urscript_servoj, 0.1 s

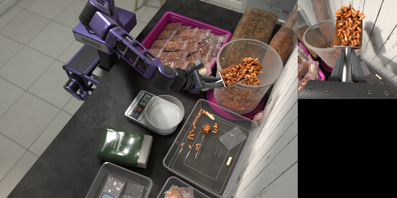R joints 58 56 51 64 22 55 100, 693 -195 301, 62 62 -48, 67 -74 -10, 16. Torso joints 55. Camera 800 -807 1114, -31 44 -84, 86 50 -6
servoj([1.0106, 0.9750, 0.8897, 1.1141, 0.3913, 0.9686, 1.7533])
rq_move(203)
set_torso([0.055])

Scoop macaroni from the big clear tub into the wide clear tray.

servoj([1.0124, 1.0081, 0.8437, 1.0123, 0.3801, 1.0147, 1.7591])
rq_move(255)
